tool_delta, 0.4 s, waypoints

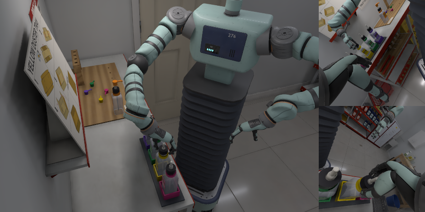R 27 704 569, 0 100 0, 97 0 -26, 41, tips 13 13 104, 18 66 105, 3 66 105. L 343 697 616, 0 100 0, 100 0 4, 81, tips 13 10 103, 18 -89 104, 3 -90 105. Base. Camera 879, 1 65 76, 100 -1 0

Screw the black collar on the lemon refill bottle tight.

R499499500500500501490t500505500i500495500m500495500 L500500500500500500500 B500500500
